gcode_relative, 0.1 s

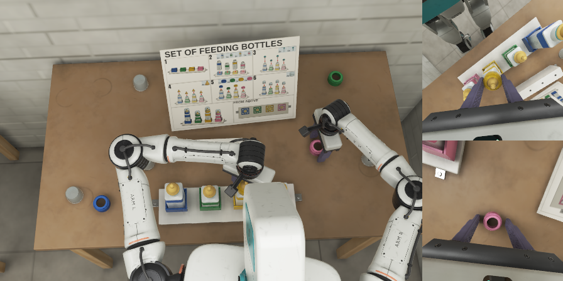R 574 -159 15, 0 0 -100, 94 34 0, 75. L 365 58 150, 0 0 -100, 30 95 0, 49. Base. Camera -31 77 1446, 37 7 -93, 15 -99 -1

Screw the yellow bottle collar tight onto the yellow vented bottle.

T1 G91 G1 X0.0 Y0.0 Z0.0 A0.0 B0.0 C0.0 S42.1
T2 G91 G1 X0.0 Y0.0 Z0.0 A0.0 B0.0 C-0.2 S75.5
